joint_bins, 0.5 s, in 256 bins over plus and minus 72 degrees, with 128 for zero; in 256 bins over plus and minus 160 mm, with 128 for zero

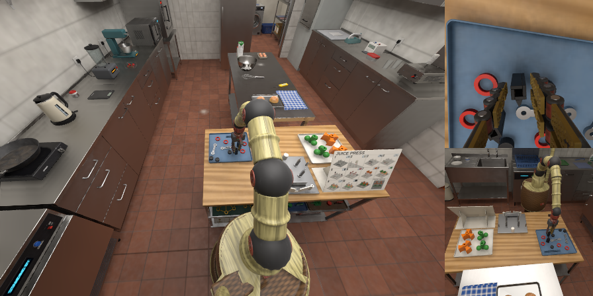R joints 21 41 26 74 0 39 -11, 654 -242 881, 1 0 -100, 19 98 0, 35. Torso joints 306. Base. Camera 49 156 1792, 57 -26 -78, -42 -91 0

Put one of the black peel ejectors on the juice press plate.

128 129 128 128 128 128 128 68 128 128 128 128
